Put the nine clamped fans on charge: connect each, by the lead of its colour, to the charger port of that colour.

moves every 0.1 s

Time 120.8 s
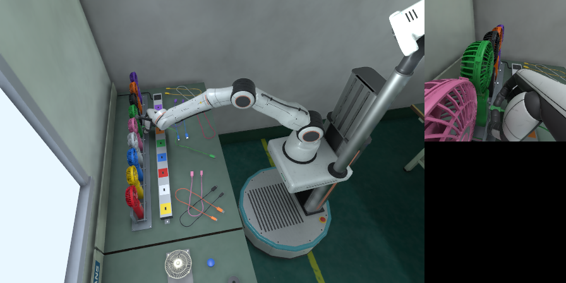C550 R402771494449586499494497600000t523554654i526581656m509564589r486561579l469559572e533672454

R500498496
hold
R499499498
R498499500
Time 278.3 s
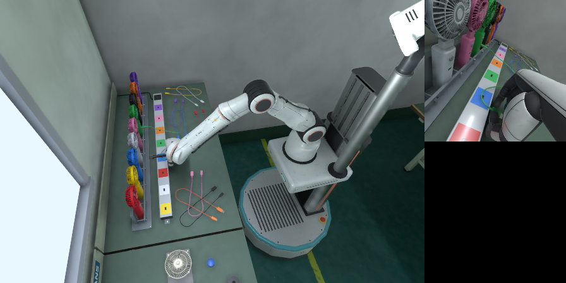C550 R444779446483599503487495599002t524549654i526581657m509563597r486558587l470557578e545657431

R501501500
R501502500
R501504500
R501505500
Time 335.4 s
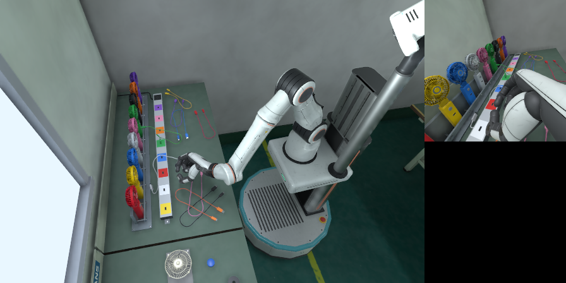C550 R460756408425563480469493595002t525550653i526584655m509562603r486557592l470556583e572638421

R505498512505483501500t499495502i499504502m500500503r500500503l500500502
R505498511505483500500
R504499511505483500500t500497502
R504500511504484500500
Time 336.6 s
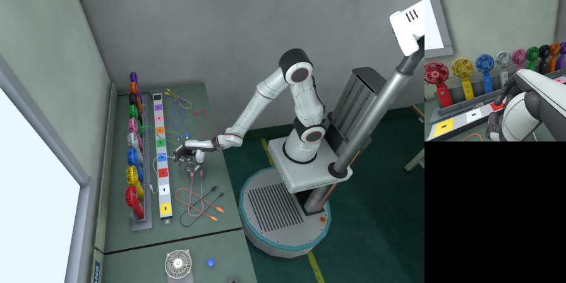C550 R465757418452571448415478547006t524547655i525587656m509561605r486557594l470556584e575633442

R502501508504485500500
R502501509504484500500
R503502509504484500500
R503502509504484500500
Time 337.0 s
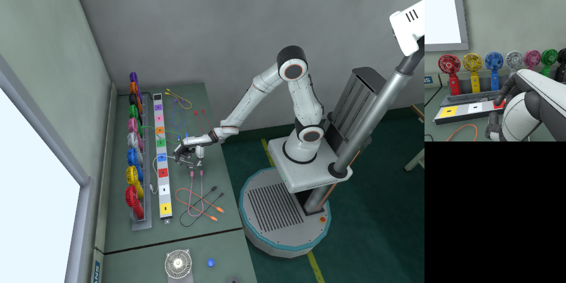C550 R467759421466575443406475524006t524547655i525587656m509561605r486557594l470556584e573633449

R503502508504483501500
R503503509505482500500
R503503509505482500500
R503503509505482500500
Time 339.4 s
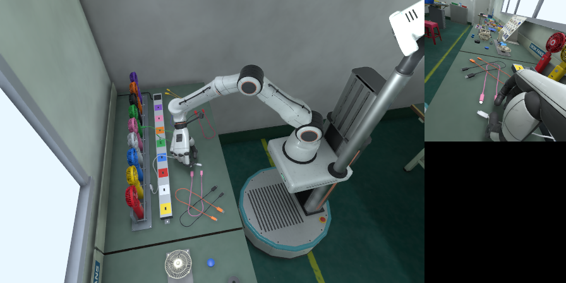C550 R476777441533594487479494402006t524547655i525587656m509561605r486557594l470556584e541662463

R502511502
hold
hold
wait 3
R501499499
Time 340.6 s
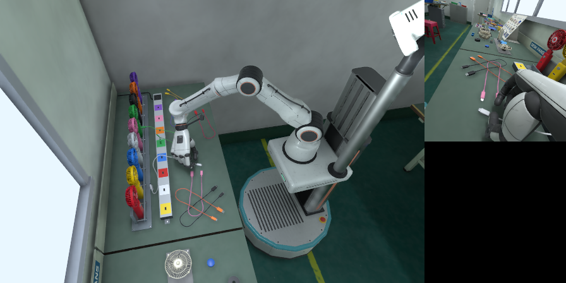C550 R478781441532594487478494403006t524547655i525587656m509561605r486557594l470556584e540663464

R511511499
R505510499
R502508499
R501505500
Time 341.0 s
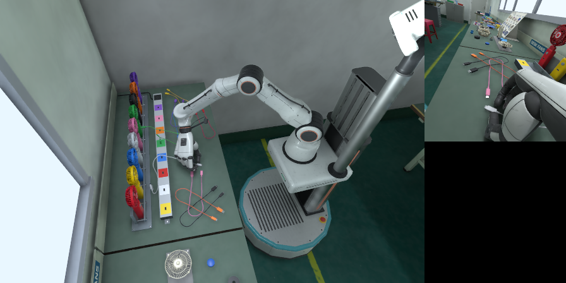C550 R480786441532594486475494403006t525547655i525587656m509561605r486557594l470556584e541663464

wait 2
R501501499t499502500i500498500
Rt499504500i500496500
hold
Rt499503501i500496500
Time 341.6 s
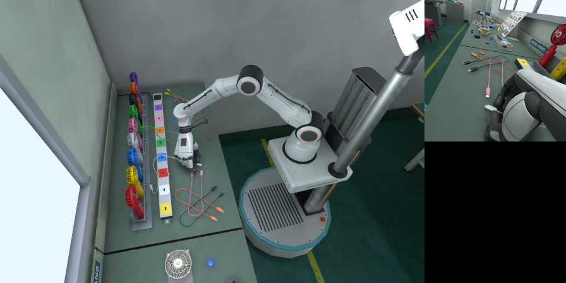C550 R480786441532594487476494403002t525550654i525584657m509561605r486557594l470556584e540663464

Rt499502501i500496500
Rt499502501i500496500
Rt499503500i501495500
Rt499499500i500499499
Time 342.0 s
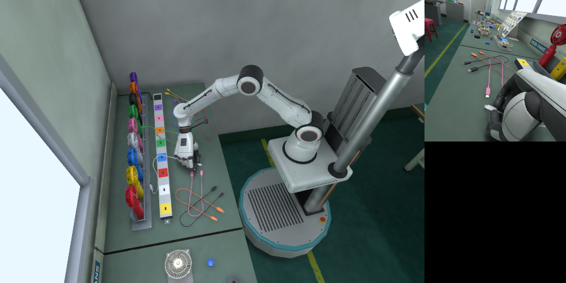C550 R480786441532594487476494403000t525551655i526581657m509561605r486557594l470556584e540663464

Rt499500499i500498498m500500498r500500498l500500498
Rm500500496r500500496l500500497
Rt499502500i500498499r500500496l500500496
R501497500i500498500m500500496r500501496l501501497
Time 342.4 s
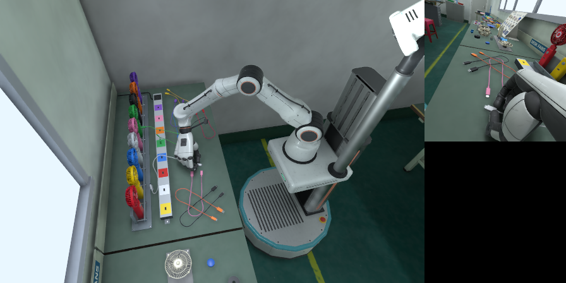C550 R480786441532594487476494403000t525551654i526580656m509562601r486557591l470556582e540663464

R501492500t500502500
R501487500r500501498
R501485500l500500499
R501490499
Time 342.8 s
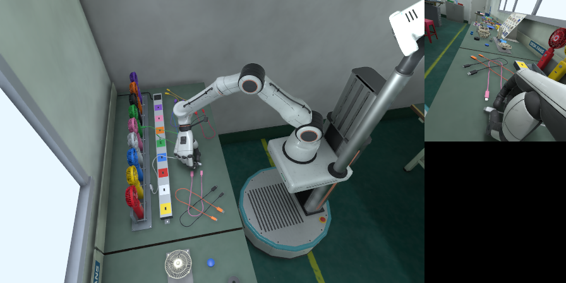C550 R480781441531594486475494403000t525552654i526580657m509562599r486558588l470557580e542661464

hold
hold
hold
R497489499500499501500
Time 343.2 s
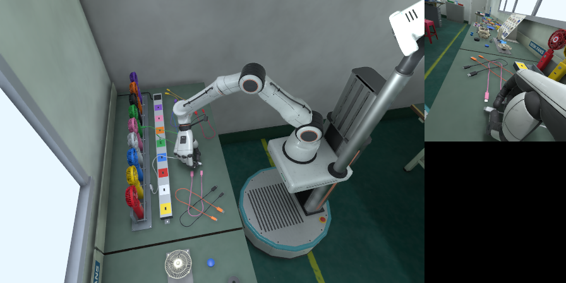C550 R480780441532594486476494403000t525552654i526580657m509562599r486558588l470557579e542660464

R492480498500498503500
R486479497500496509500
R483484495501493514500
R481487494501491516500
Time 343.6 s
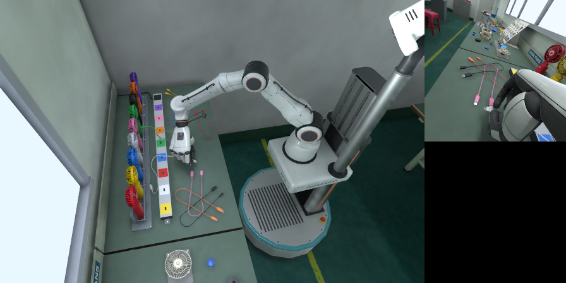C550 R473773439517598489485492401000t525552654i526580657m509562599r486558588l470557579e545657462

R481490494501491515500
R480492495501492515500
R479494495501492516500
R480496495500492516500
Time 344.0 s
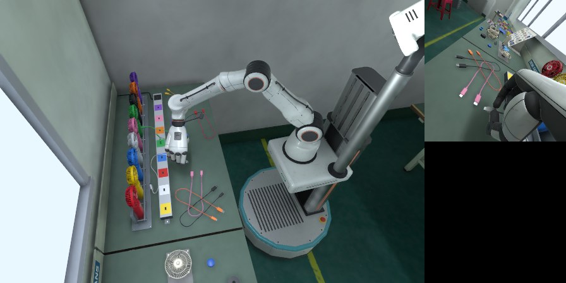C550 R462770437495600491500491400000t525552654i526580657m509562599r486558588l470557579e546655459

R480498494500492516500
R480500494501492516500
R480503494501492516500
R481507495501493514500
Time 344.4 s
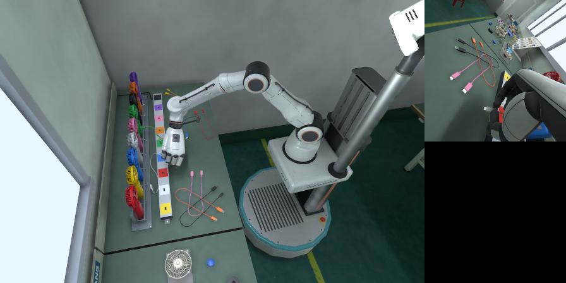C550 R451771434473596490514494401000t525552654i526580657m509562599r486558588l470557579e546655458

R484510496501494511500
R489512497500496507500
R494512499
R498508500500500501500
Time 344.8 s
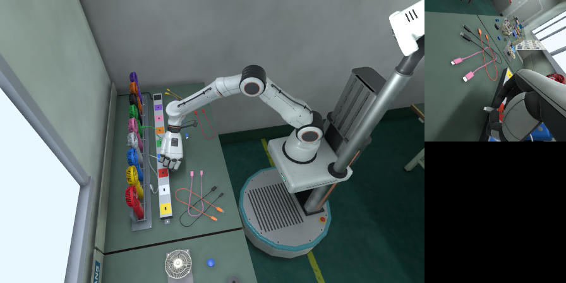C550 R446776433466593489520495402000t525552654i526580657m509562599r486558588l470557579e542659458

hold
hold
hold
hold
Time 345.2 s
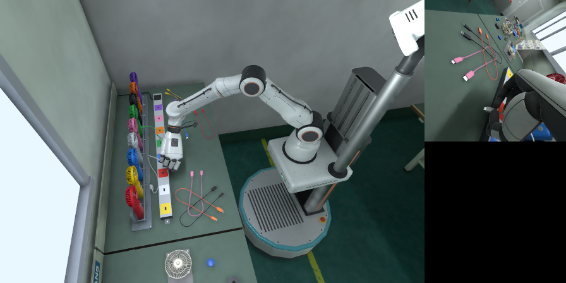C550 R446776433466593489520496402000t525552654i526580657m509562599r486558588l470557579e542659458

hold
hold
R497504498500500501500
R494508497
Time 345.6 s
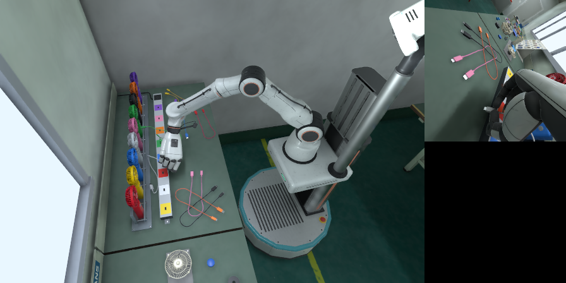C550 R445778433465593489520496402000t525552654i526580657m509562599r486558588l470557579e542660458

R495509498
R498506499
R501505500
R500504500
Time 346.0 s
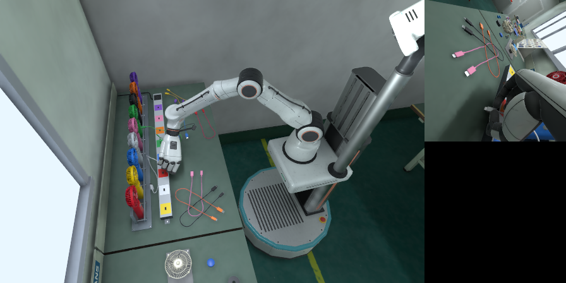C550 R444781432465593489520496402000t525551654i526580657m509562599r486558588l470557579e540662458

R500504500
R500503500
hold
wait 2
R500502500t500501500i500499500
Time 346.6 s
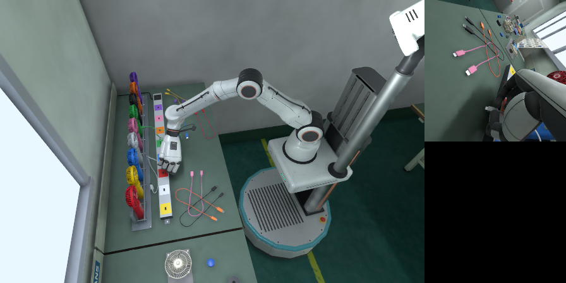C550 R444782432465593489520496402000t525551654i526580656m509562599r486558588l470557579e539663458

R500503500t500500501i500499500
R499505500t500499500i500501500
R499506500t500502500i500498500m499500506r500499506l500499505
R500505500t500508497i501493497m499500503r500500503l501499503
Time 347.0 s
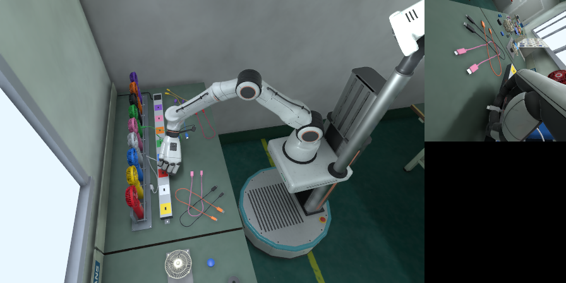C550 R444783432465593489520496402000t525551654i526581657m509561602r486557591l469556582e539664458

Rt501513495i502487494m500501498r500501498l501500499
Rt501515493i503485492m500500495r500500496
Rm500500495r500500496l501501496
R500500500500500500500m500500496r499501496l501501497
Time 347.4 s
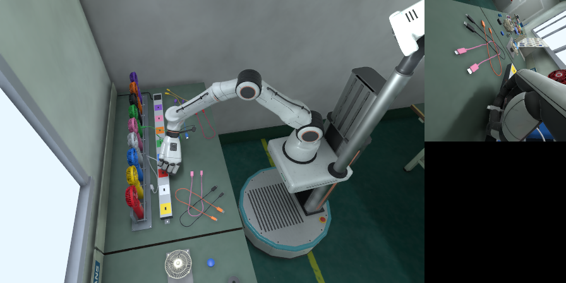C550 R444784432465593489519496402000t525552654i526580656m509561598r486557587l470556579e539664458

Rm500500496r499501496l501501497
Rm500500496r500501496l500501497
Rm500500496r500501496l500501497
hold
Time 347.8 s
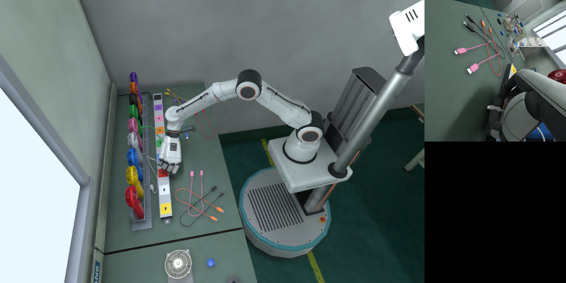C550 R444784433465593489519496402000t525552653i526580656m509562592r486559582l470558574e539664458

R501500500m500501497r499501497l500501498
R502499500
R503496500m500502498r499502498l500501499
R505492500
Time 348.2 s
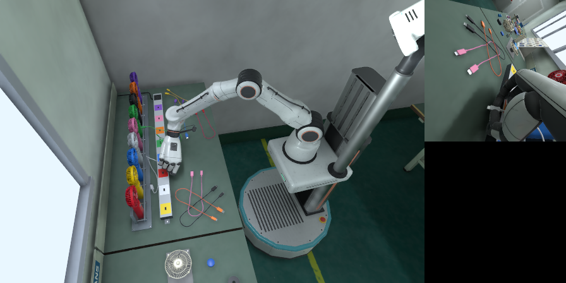C550 R444783432465593489519496402000t525552654i526580656m509563589r485560580l469559573e539663458

R507485501t501510496i502490495r500502499l500500499
R508479501t501506498i501494497l500500499
R507472497500499502500i501493497
R507466492500499503500i501493497
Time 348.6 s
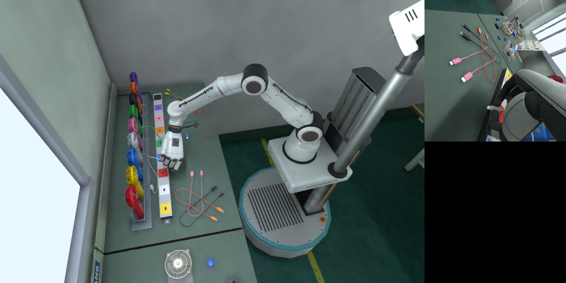C550 R447773432463592489520496402000t525552654i526580657m509564589r486561579l468559572e544657457

R508458489500499504500
R508451488500499505500
R507448490496502506500t501507497i502492496
R506449491492506506500t501508496i502491495
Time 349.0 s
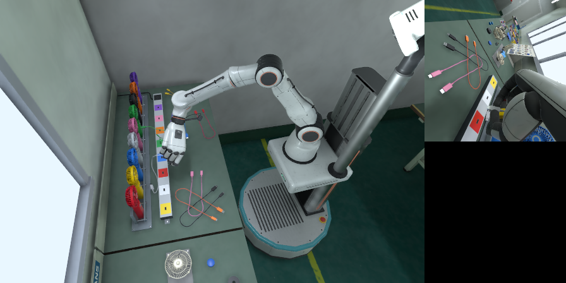C550 R450751427455588487518494402000t525552654i526580657m509564589r486561579l468559572e555645454

R506453494489509506500t501510496i502489494
R504458496487511506500t501511495i502488493
R503464498486512505500t501513495i502487493
R503468498486512504500t502514493i503486492
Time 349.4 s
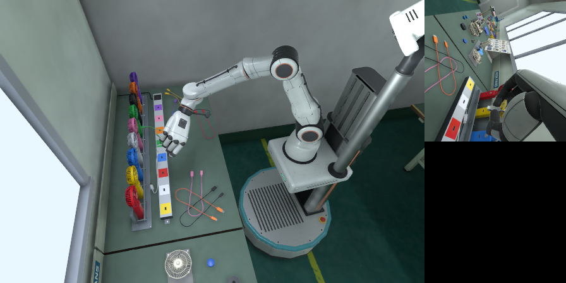C550 R451733425445581480502477403000t524553654i526580657m509564589r486561579l468559572e568636454

R503470498486512504500
R502471499487512505500
R502470500487512505500t502514494
R502470500486512505500
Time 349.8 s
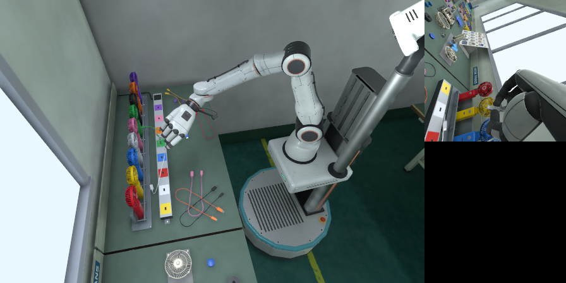C550 R451720424436573475487457411000t525553654i526580657m509564589r486561579l468559572e578632453

R502469499486512505500
R502469499487512506500
R502467499487512506500
R502467500487512506500
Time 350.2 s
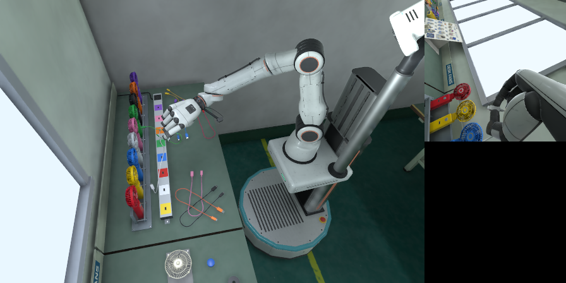C550 R451705424426562474475439425000t525553654i526580657m509564589r486561579l468559572e588628451

R502467500487512506500
R502467500487512506500
R502465500487511506500
R503464500487511507500
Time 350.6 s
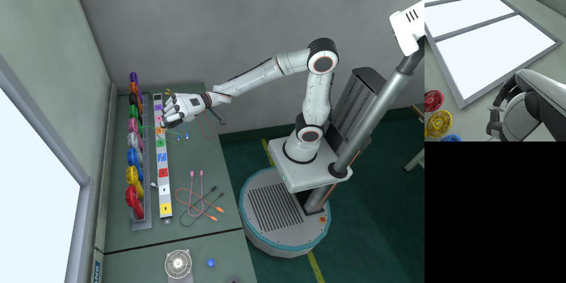C550 R451689424417550477469423444000t525553654i526580657m509564589r486561579l468559572e598626448

R503464500486511507500
R503464501486511506500
R503464503486510506500
R505464504486510506500
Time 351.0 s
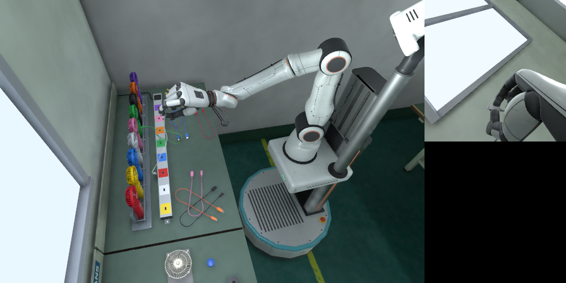C550 R452673425410539482468411467000t525553654i526580657m509564589r486561579l468559572e607625446

R507464506486511506500
R510465509485511506500
R513469513485510505500
R515474516485510504500
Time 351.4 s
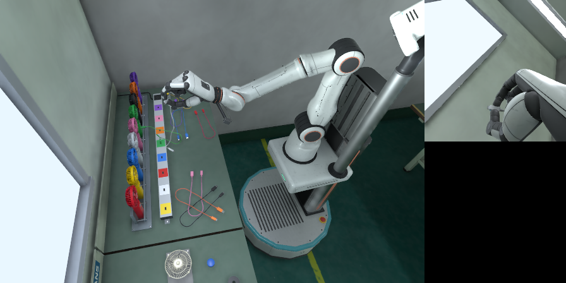C550 R455660429405530488471405490000t525553654i526580657m509564589r486561579l468559572e617625446

R518481520485511503500
R521486523485511501500
R523493525485511500500
R522499526485511500500
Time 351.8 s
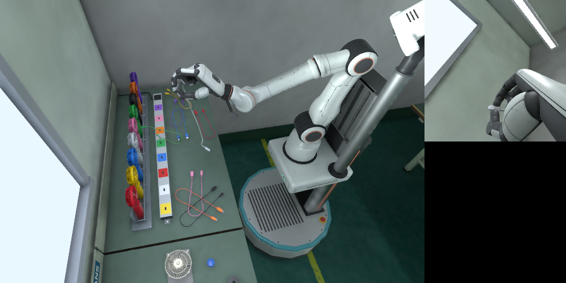C550 R465654441404526498474406521000t525553654i526580657m509564589r486561579l468559572e628627447

R519504526485510499500
R514507526485510498500
R509512526485511496500
R505517524485510495500
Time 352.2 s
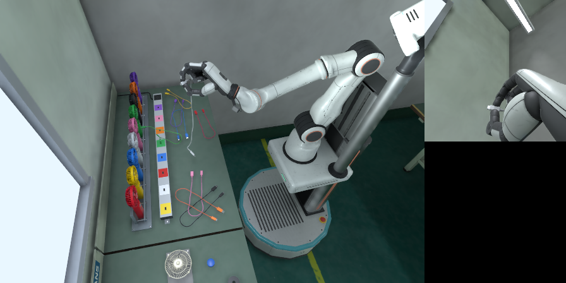C550 R471658452405531505475415546000t525553654i526580657m509564589r486561579l468559572e635628448

R503523517485509494500
R503528511485508493500
R497529503485507492500
R490529498485506492500
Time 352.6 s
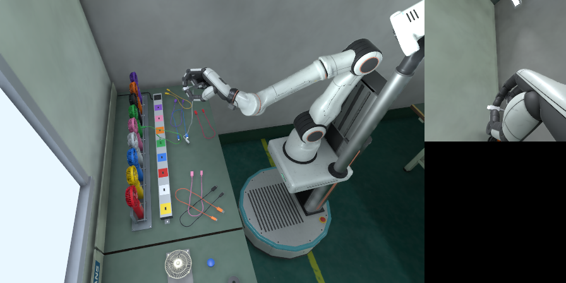C550 R471671456409542506473431567000t525553654i526580657m509564589r486561579l468559572e634628449

R482528495484506492500
R478526495484507492500
R477525494485507492500
R477524495485507492500t503514494
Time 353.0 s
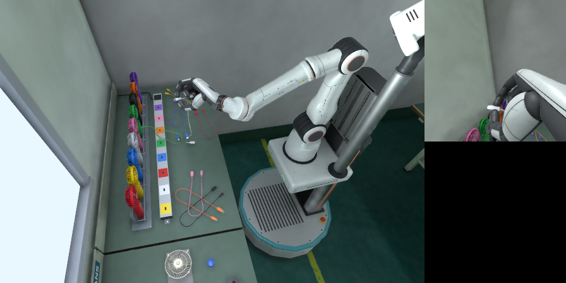C550 R462683453415553504474453584000t525553654i526580657m509564589r486561579l468559572e620625448

R478523496485507493500
R479522497485508493500
R478524496484508494500
R477525496484508494500
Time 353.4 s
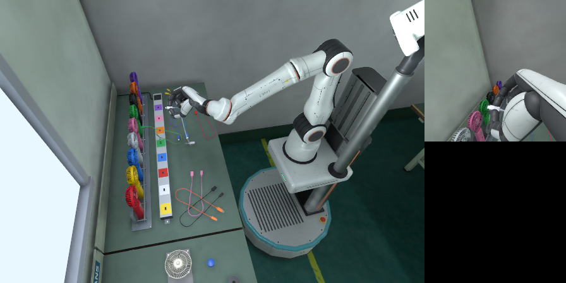C550 R452695451421562499481477595000t525553654i526580657m509564589r486561579l468559572e606625445

R475529497485508494500
R472533497486508494500
R470538497489507493500
R471540497492505494500
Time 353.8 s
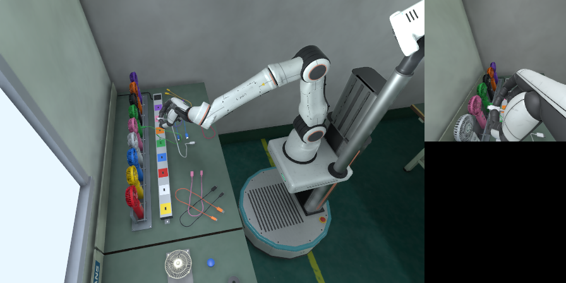C550 R440711449428569496491497600000t525553654i526580657m509564589r486561579l468559572e587628440

R473542497496502495500
R476544497500501494500
R479545497501500494500
R481547498501500495500
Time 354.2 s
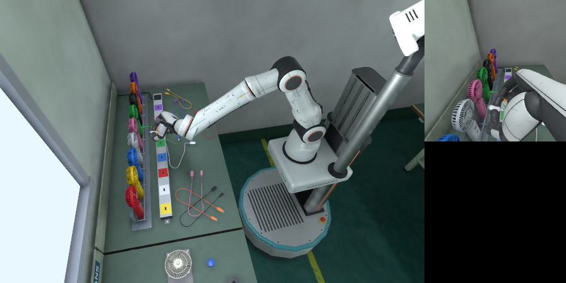C550 R429731447434575496493499600000t525553654i526580657m509564589r486561579l468559572e568636437

R483547499502500496500
R485547499502500496500
R486548498501500495500
R487548499501500496500
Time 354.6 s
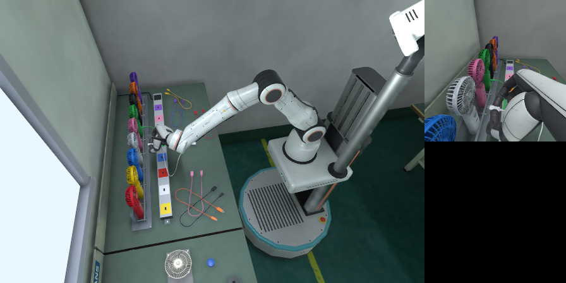C550 R422754446441581498494498600000t525553654i526580657m509564589r486561579l468559572e553648434

R489543499501499497500
R491535499501499498500
R493526500501500498500
R495520500
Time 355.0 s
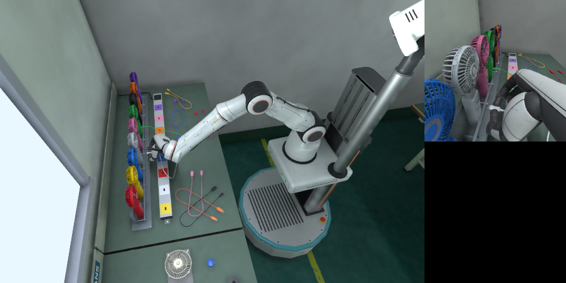C550 R418769446444583499494497600000t525553654i526580657m509564589r486561579l468559572e543658432

R498510500
Rt502510496i501490495
Rt502506498i500494497m500500499
hold
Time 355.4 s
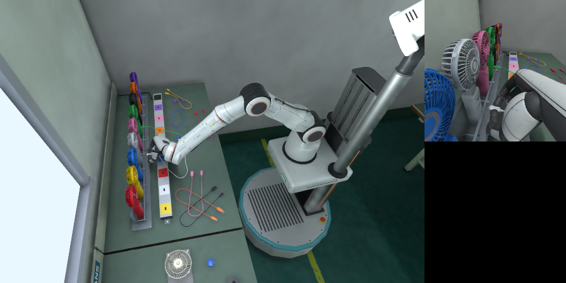C550 R418771446444583499493497600000t526552654i526581657m509564588r486561579l468559572e542660431

hold
Ri501493497m500500501
hold
R500499500t501507497
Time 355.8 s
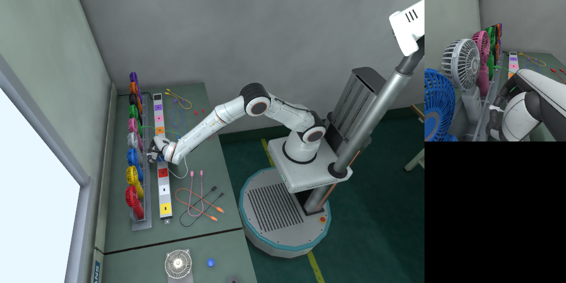C550 R418771446444583499493497600000t526552654i526581657m509564589r486561579l468559572e542660431

R495498500498499500500i501492496
R490497499496499500500
R490497499t501508496i502491495
R493499499i501492496
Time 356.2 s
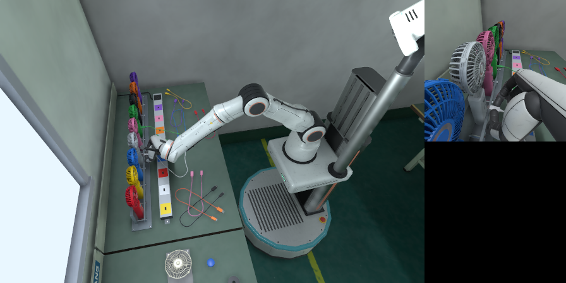C550 R414770445444583496493500600000t526552654i526581657m509564589r486561579l468559572e541662432

R496499499
R498498500t501507497
R498499500
hold
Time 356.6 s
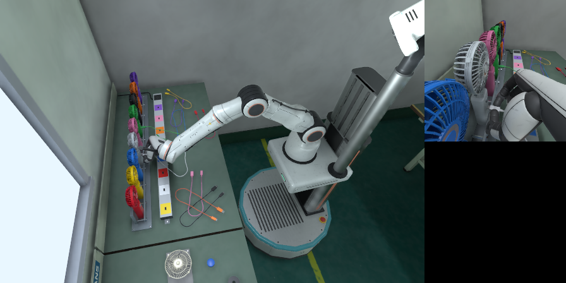C550 R412771445444583496493500600000t526552654i526581657m509564589r486561579l468559572e540663432

R499499500
R499497500t501508497i502491496
R499499500t501510496i502489495
Rt502512495i503488494
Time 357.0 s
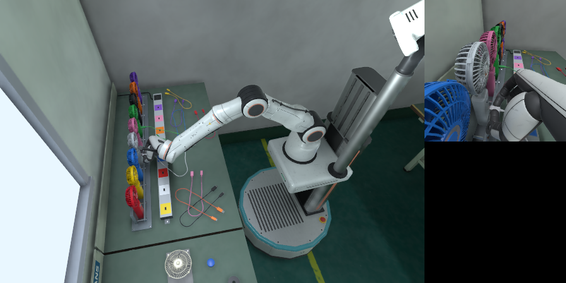C550 R412770445444583496493500600000t525553654i526581657m509564589r486561579l468559572e540663432

Rt502513494i502486493
R499498499t503515493i503484491
Rt503516492i503483490
R498499500
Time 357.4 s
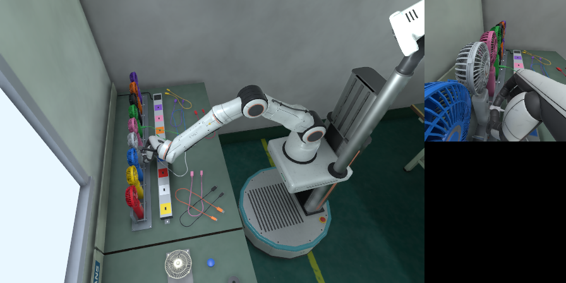C550 R412770445444583496493500600000t525553654i526580657m509564589r486561579l468559572e539663432

hold
hold
R498499499t503519491i504481489
R497499499t504520490i505479488
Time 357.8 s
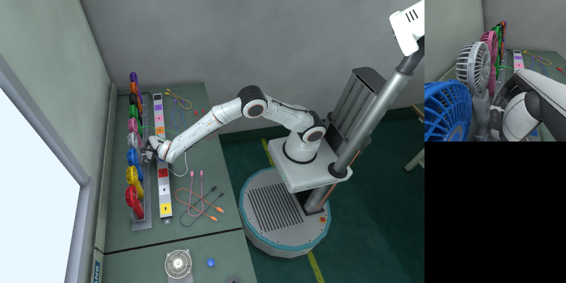C550 R412770445444583496493500600000t525553653i526580656m509564589r486561579l468559572e539664432

R496498499t504521490
R496498498
R495498498
R495498498500499500500
